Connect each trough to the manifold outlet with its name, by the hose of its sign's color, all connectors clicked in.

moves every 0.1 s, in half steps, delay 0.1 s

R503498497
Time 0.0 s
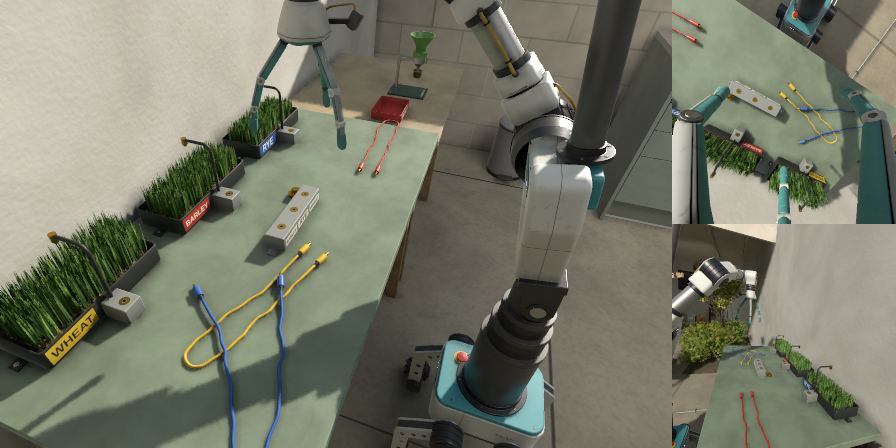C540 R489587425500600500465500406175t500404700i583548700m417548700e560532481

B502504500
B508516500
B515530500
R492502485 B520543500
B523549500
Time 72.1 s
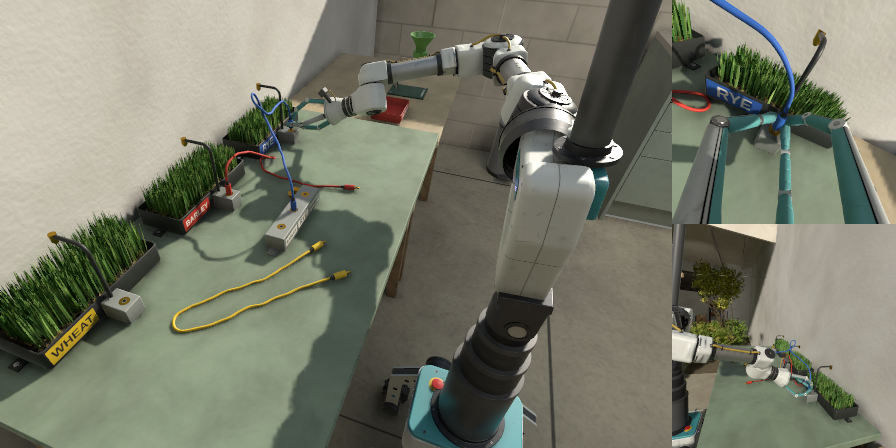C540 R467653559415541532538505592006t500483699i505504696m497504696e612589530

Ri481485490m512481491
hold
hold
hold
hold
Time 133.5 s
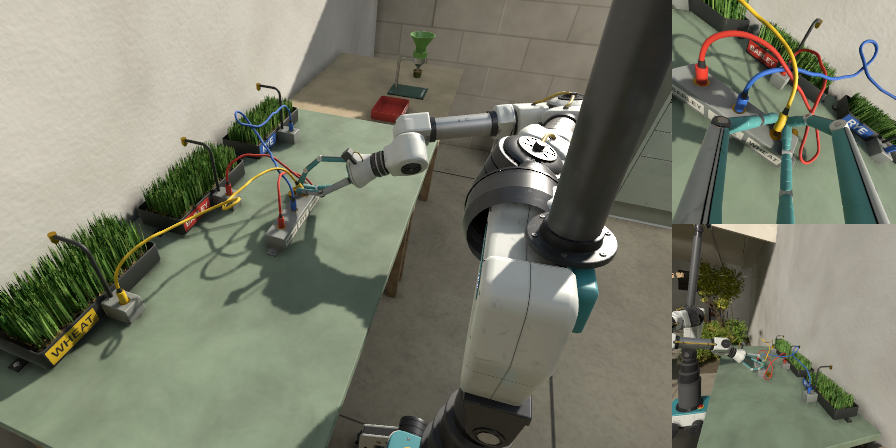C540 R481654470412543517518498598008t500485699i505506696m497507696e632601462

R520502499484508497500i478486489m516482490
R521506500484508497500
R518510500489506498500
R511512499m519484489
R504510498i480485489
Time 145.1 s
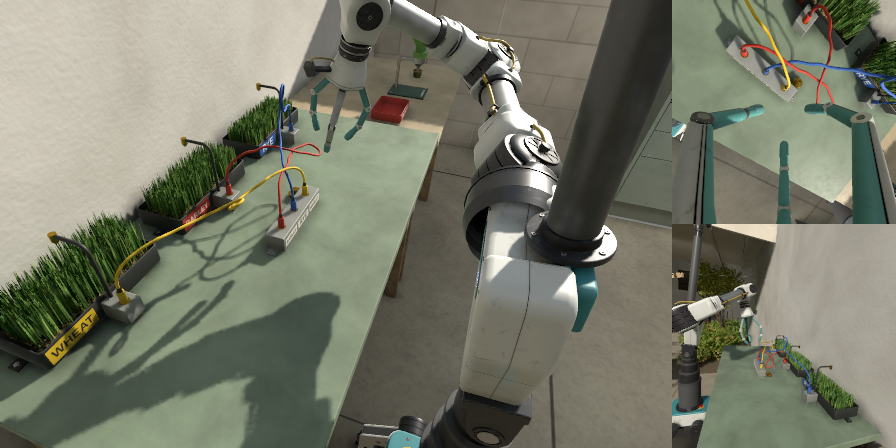C540 R501613463479596519519485597070t500459700i536521700m465521699e589581481

hold
R504494496501500501500
hold
hold
hold
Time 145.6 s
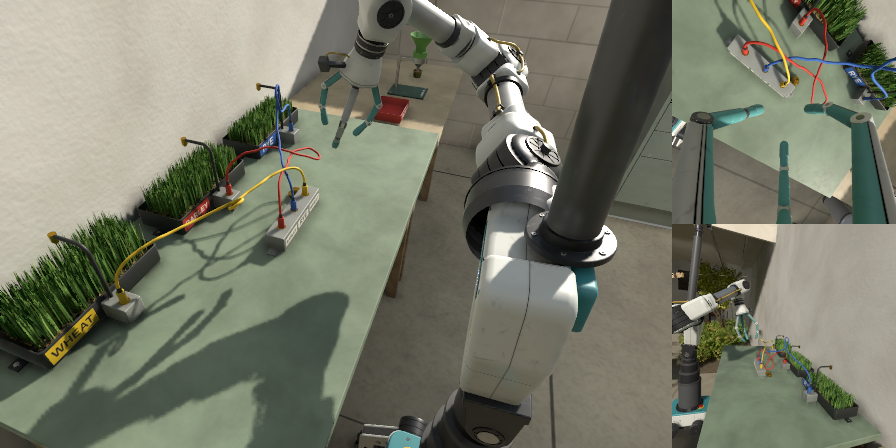C540 R504610462475594523520482596070t500459700i536521700m465521699e593582480

hold
hold
R501500496
hold
hold
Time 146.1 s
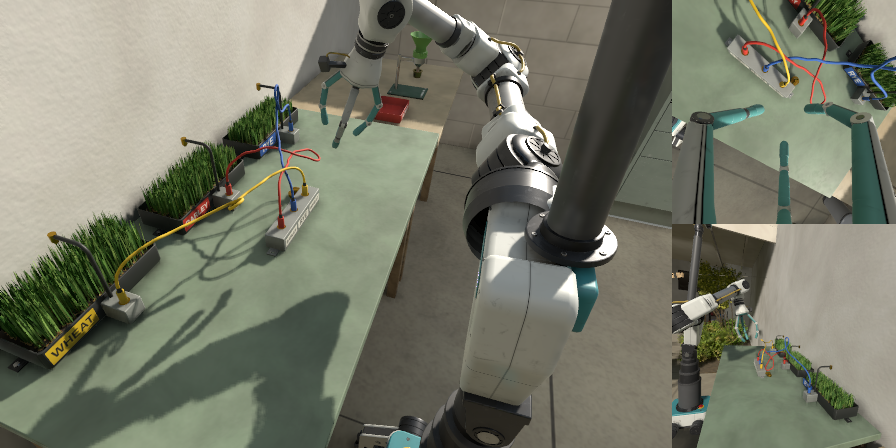C540 R504610462475594523520482596070t500459700i536521700m465521699e593582480

hold
hold
hold
hold
hold
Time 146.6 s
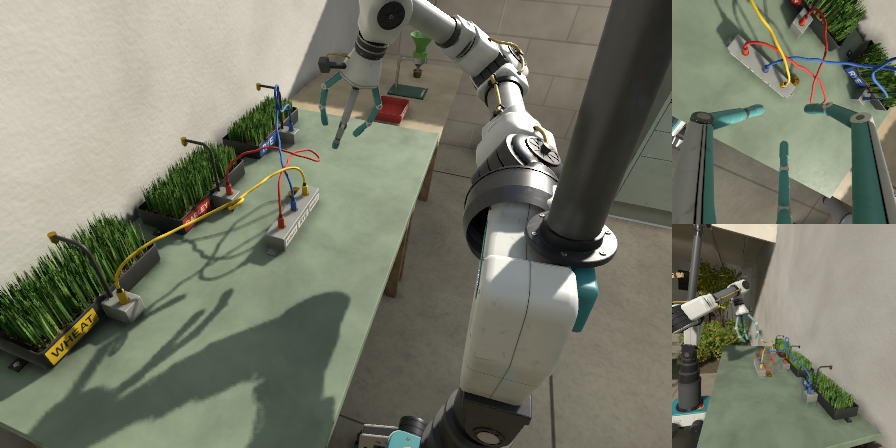C540 R504611462475594523520482596070t500459700i536521700m465521699e593582480

hold
hold
hold
hold
hold
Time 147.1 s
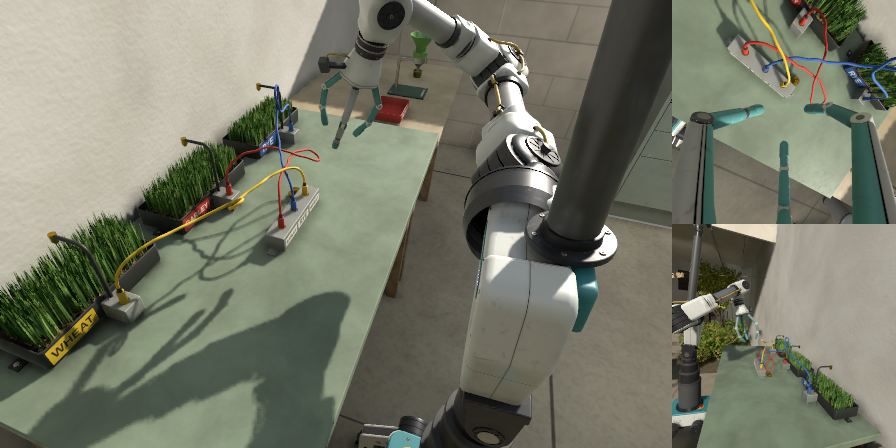C540 R504611462475594523520482596070t500459700i536521700m465521699e593582480

done
